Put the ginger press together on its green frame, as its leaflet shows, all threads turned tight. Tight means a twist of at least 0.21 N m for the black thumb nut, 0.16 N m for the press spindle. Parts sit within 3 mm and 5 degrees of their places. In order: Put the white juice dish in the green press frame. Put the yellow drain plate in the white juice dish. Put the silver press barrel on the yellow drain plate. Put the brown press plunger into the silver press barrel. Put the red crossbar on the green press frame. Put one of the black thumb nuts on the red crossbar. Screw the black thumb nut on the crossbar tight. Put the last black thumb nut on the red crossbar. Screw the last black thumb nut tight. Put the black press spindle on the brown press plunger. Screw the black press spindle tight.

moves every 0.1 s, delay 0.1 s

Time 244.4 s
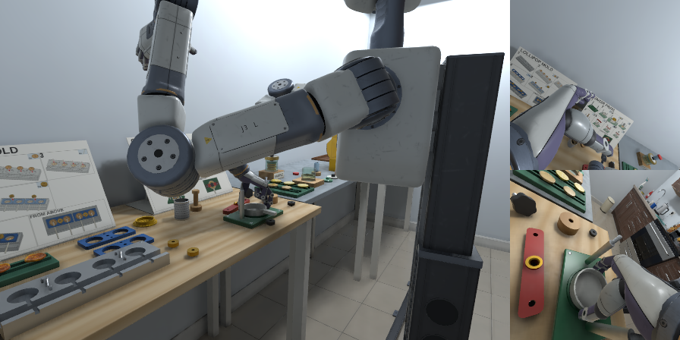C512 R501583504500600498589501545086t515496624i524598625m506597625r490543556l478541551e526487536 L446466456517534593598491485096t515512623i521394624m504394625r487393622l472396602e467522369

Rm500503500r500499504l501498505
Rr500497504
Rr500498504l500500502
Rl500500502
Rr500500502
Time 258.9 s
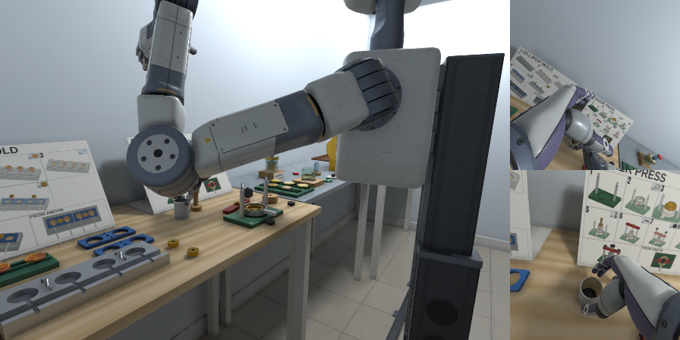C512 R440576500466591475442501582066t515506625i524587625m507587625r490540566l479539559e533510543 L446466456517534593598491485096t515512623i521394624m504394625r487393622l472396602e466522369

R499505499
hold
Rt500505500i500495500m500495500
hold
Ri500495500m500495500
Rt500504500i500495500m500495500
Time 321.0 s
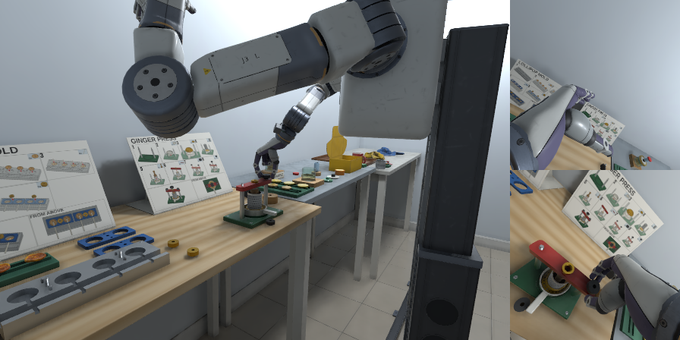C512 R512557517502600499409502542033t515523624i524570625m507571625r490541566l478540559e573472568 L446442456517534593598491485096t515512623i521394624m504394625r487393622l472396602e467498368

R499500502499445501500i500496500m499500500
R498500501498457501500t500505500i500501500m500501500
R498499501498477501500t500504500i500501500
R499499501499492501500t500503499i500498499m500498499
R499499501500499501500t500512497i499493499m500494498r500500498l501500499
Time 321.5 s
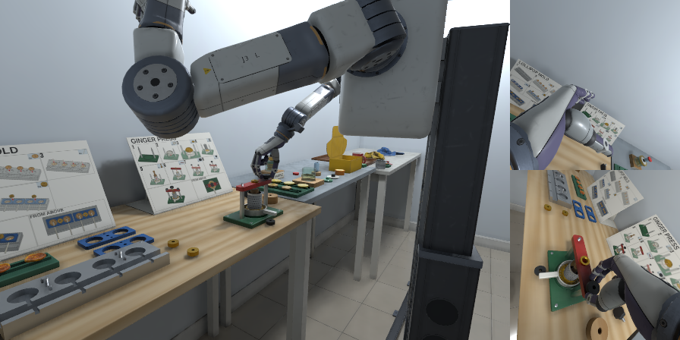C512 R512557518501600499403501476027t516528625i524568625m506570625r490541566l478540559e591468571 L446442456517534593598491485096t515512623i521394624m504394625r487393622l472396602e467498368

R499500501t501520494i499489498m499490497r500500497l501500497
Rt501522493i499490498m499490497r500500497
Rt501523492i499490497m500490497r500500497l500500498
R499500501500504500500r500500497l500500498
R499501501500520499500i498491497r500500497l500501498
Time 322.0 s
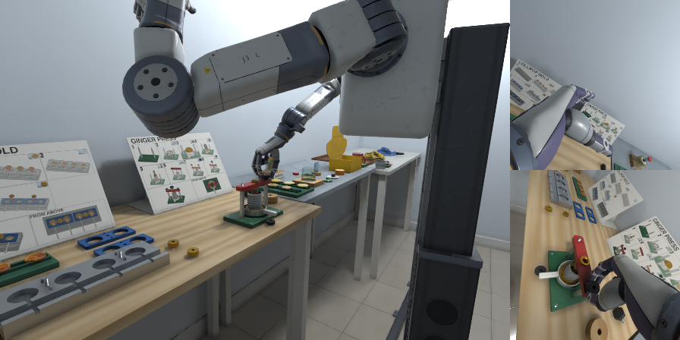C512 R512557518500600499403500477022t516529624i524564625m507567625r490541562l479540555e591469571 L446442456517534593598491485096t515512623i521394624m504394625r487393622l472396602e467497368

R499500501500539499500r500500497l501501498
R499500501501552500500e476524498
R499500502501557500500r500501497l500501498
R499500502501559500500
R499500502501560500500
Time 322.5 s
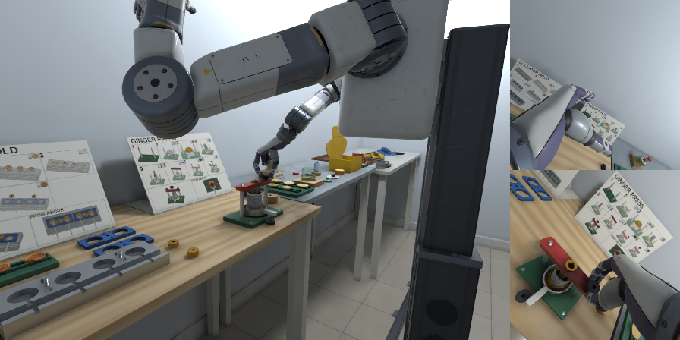C512 R511557518500600499415501552022t516530624i524565625m507567625r490541557l479541552e579480569 L446442455517534593598491485096t515512623i521394624m504394625r487393622l472396602e467498368

R500500502501560499500r499501499l500501499
R501500502501559499500e446515480
R501500502500560499500e444496478
R501500501501559499500e446482478
R502500501501559499500e454473480
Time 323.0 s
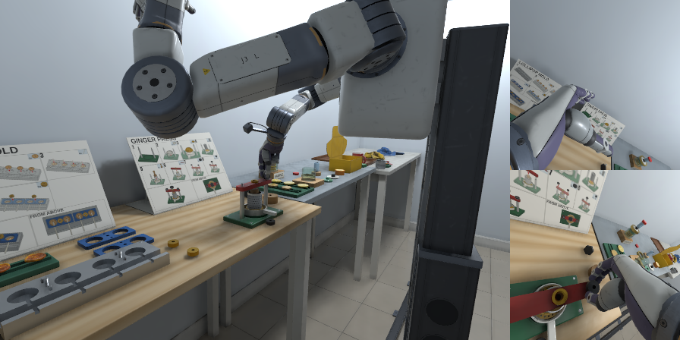C512 R511557518500600499487501599022t516530624i524565625m507567625r490542557l478542551e558486561 L446442456517534593598491485096t515512623i521394624m504394625r487393622l472396602e467498368

R502500501501559499500e461470480
R502500501500560499500e471469484
R502500500499560499500
R503500500499560500500e500501500
R503500499499559500500
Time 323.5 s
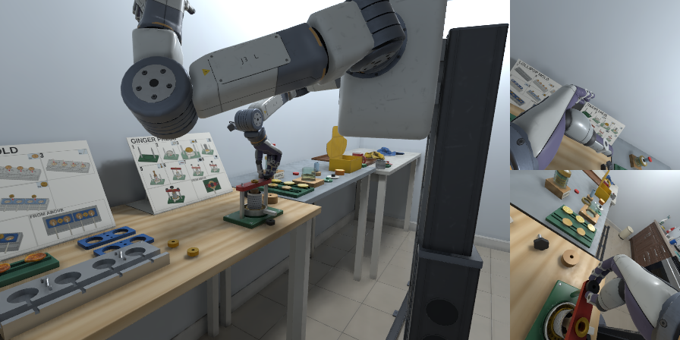C512 R511557518500600500575500566022t516530624i524565625m507568625r490542557l478542551e541474553 L446442455517534593598491485096t515512623i521394624m504394625r487393622l472396602e467498368

R503500499499559500500
R503500498499559499500
R502500498499559500500
R502500498500558500500
R502500498500559501500
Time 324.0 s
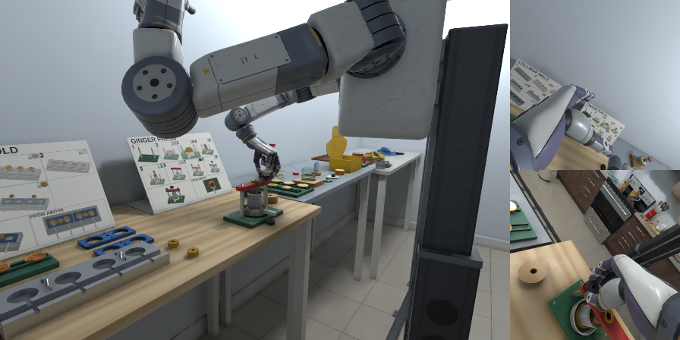C512 R511557519501600500597499475022t517529624i524565625m507567625r490542557l478542551e548479557 L446442456517534593598491485096t515512623i521394624m504394625r487393622l472396602e467498368

R501500498499559501500
R501500497499559501500
R500500497500559501500
R500500498500560501500
R500500498500560501500t500519494i499492498m499492497r500501499
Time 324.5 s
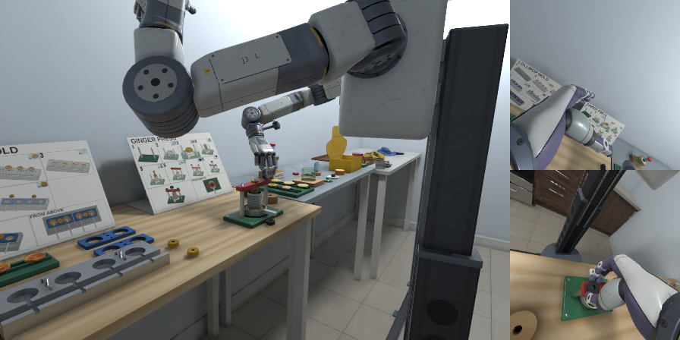C512 R512557519501600501533500406022t517529624i524565625m507567625r490542557l478542551e567481566 L446442456517534593598491485096t515512623i521394624m504394625r487393622l472396602e467498368

R499500498500559501500t500508498i499497499m500496499
R499500498500558501500t502499500i500501500m500501500r500499500
R498499499500542502500t503498500i500504500m500503500r500499500
R499499499499521501500t504497500i500505500m500505500
Rm500503500
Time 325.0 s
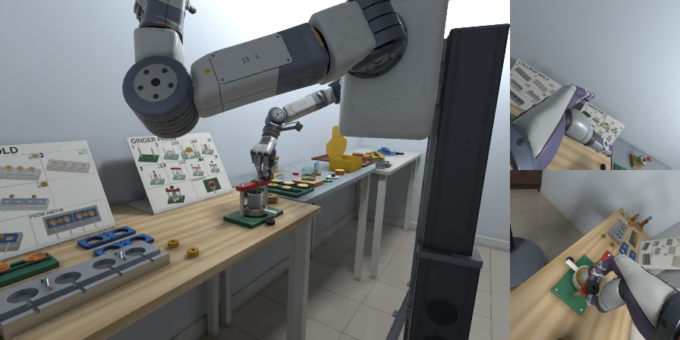C512 R511557518501600500452500412028t515526625i524567625m507569625r490542556l478542551e589479570 L446442456517534593598491485096t515512623i521394624m504394625r487393622l472396602e467498368

Ri500501500m500499500
Rm500498500
R500500500500492501500m500499500
R500500500501471500500
R500500500500451500500t500498500r500499502l500499501e462506496
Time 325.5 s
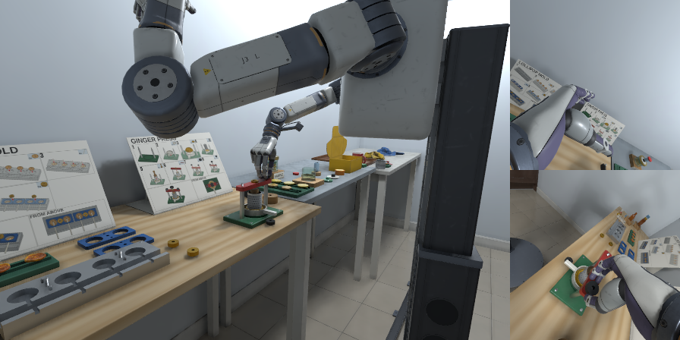C512 R512557518500600499456500410030t517524624i524569625m507570625r490542556l478542551e590479570 L446442456517534593598491485096t515512623i521394624m504394625r487393622l472396602e467498368

R499500500500442500500t499498500i500501500r500499504l501498505
R499500500499440500500t499499500m500501500l500499503
R499500499500439500500t499500500i500501501r500499506l501498503
R500499499500439500500l501498503e448501484
R500499500500439500500r500500504l501499504
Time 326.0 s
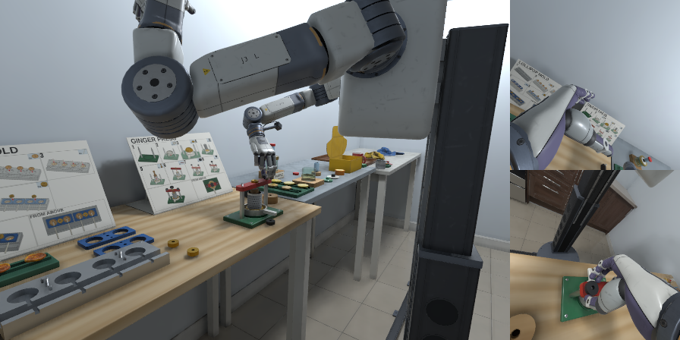C512 R511557518500600499548500412033t516523624i524570625m507571625r490540562l479540556e569482566 L446442456517534593598491485096t515512623i521394624m504394625r487393622l472396602e467498368

R500500501501439500500r500500502l500500503
R500501500501439500500r500500502e459493481
R500500500501440500500r500500501
R500499500501440499500i500501500
R500499500501439500500e475489485
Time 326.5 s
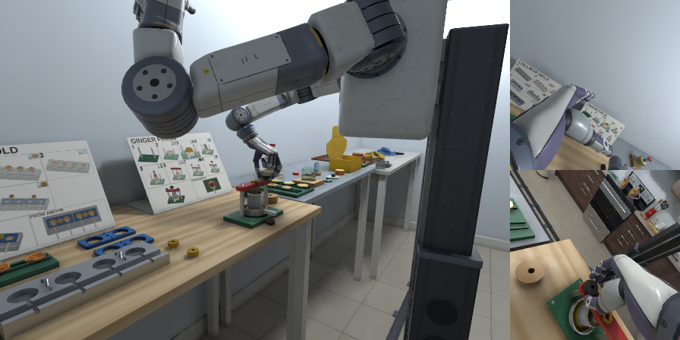C512 R511557518500600499600500493033t515523624i524570626m507571625r490540566l479539559e549480558 L446442456517534593598491485096t515512623i521394624m504394625r487393622l472396602e467498368

R500500500500439500500e478477487
R500500501500440500500
R500500501500440500500
R500500500500440500500
R500500500500440500500
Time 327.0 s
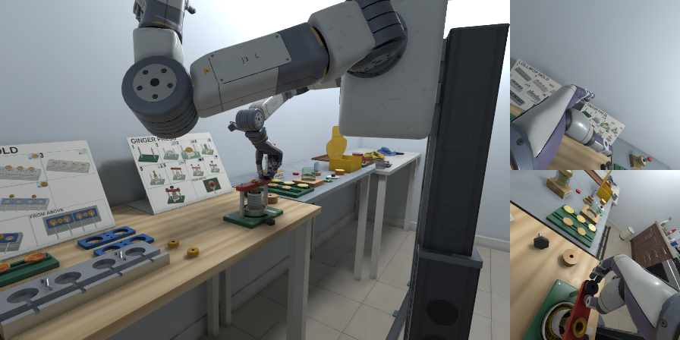C512 R511557518500600499559500581033t515523624i524571626m507571625r490540566l479539559e541472552 L446442455517534593598491485096t515512623i521394624m504394625r487393622l472396602e467498368

R501500500500440500500
R501500500500441500500
R500500499500440501500e531492521
R500500499499439501500e548506527
R500500499499440500500e568517534 Le500500499
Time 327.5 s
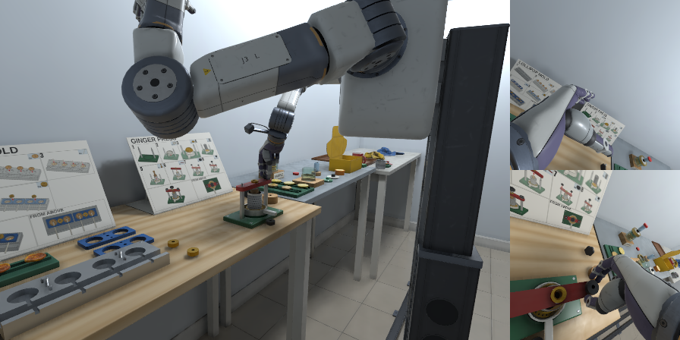C512 R511557518501600499454501589033t515523624i524571626m507571625r490540566l479539559e552466560 L446442455517534593598491485096t515512623i521394624m504394625r487393622l472396602e467498368

R501500501499440501500e581522531 Le500498499
R500500501500440501500e588522526
R500499502500440502500e580513515
R499499502500448502500
R499499502499469502500
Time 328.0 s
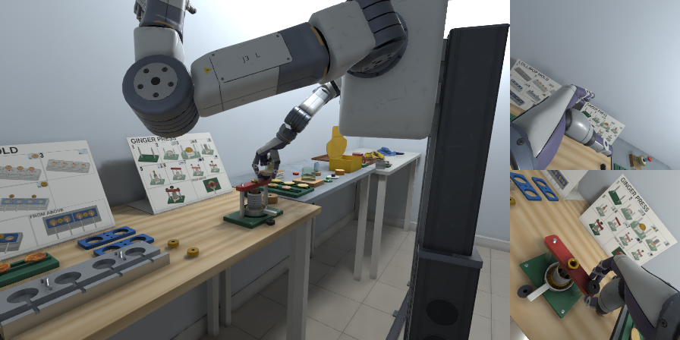C512 R512557518501600500402501520033t515523624i524571626m507571625r490540566l479539559e581473570 L446442456517534593598491485096t515512623i521394624m504394625r487393622l472396602e467497368

R498500501499488501500
hold
R499500501t500505500i499494500m500496500
hold
Rt500505500i500493500m500496501
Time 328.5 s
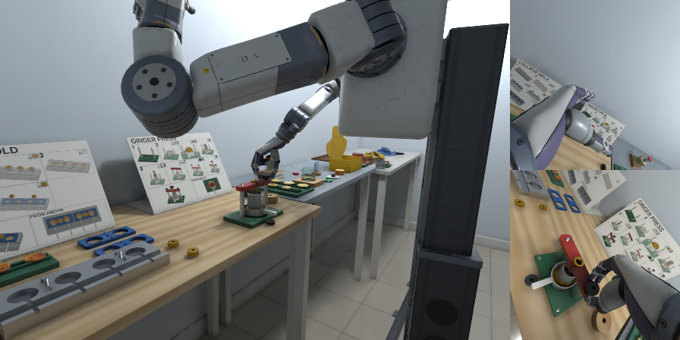C512 R511557518500600500400500501028t516525624i524568626m507569625r490540566l479539559e588471571 L446442456517534593598491485096t515512623i521394624m504394625r487393622l472396602e467497368

Rt499500500i500494500m500495500
Rt500503499i500497499m499498499
Rt501516495i499493497m499493497r500501498l500500499
Rt502528490i498488495m499489495r500500497l501500497
Rt503532487i498485494m499487494r500500497
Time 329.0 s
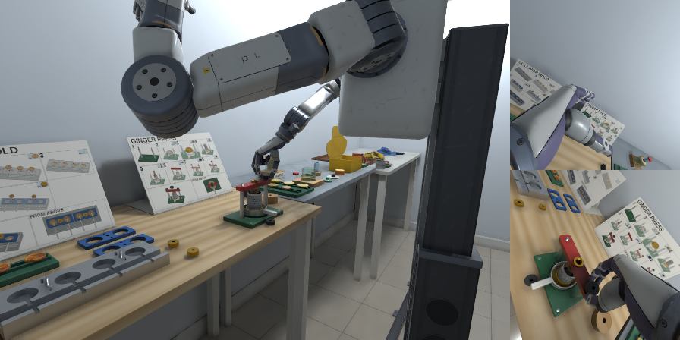C512 R511557518500600499400500502022t516528624i524564625m506566625r490540564l479539558e589471571 L446442456517534593598491485096t515512623i521394624m504394625r487393622l472396602e467497368

R500500501500503500500t503530488i498485495m500486494r500500497l501501497e501506499
R499499501500510500500r500500497e500511499
R499499500500517500500i497485495r500500497l500500498
R500500500500520500500r500500497l500500498
R500500501500521500500
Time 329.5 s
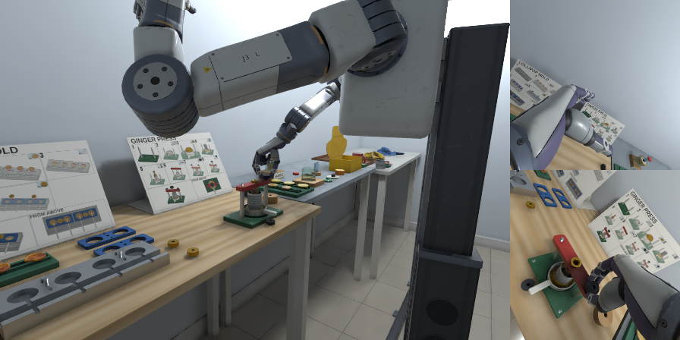C512 R511557518500600499402500520021t513529624i525563625m507566625r490540560l479540554e587475570 L446442456517534593598491485096t515512623i521394624m504394625r487393622l472396602e467497368

R500500501501521500500t506530488r500501497l500501498
R500500502501521500500
R500500502500521500500t509530488m498485494l500501498
R500500502500522499500
R500500502500522499500t511530488r500501499l500501499
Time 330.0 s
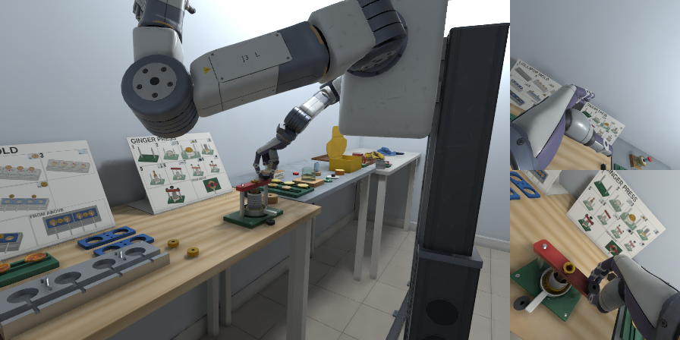C512 R511557517500600499412500548021t511529624i525562625m507567625r490541557l478541551e581479569 L446442455517534593598491485096t515512623i521394624m504394625r487393622l472396602e467497368

R501500502501522499500e476506495
R501500502501522500500
R501500502501522499500t512530488i496486495r499502499
R501500503500522499500
R503500503500519499500
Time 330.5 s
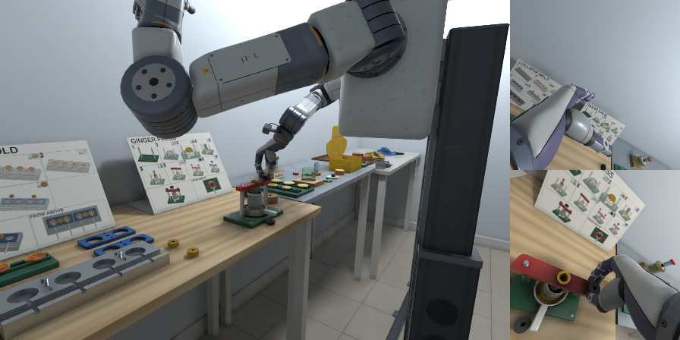C512 R510557517500600500437500577019t515530624i524560625m506567625r490543556l478542551e569484566 L446442455517534593598491485096t515512623i521394624m504394625r487393622l472396602e467497368

R504500504500512499500m499483493
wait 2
Rt507525491i498490496m500485494
Rt503511497i499496499m500494498
Rt500499500i500501500m500501500
Rt500497500i500503500m499503500
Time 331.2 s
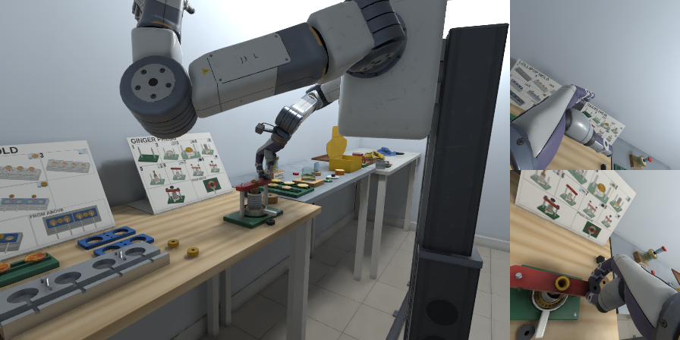C512 R510557517500600499444501583020t514529624i524561625m507568625r490543556l478542551e567485565 L446442455517534593598491485096t515512623i521394624m504394625r487393622l472396602e467497368

R504500503t501496500i499504500m499504500
R503500502500501500500t501493500i500509500m500506500r500498504l500499503
Rt500494500i499509500m500502500
Rt500497500r500498507l501498506
R500500499500499500500i500502500r500500504l501499503
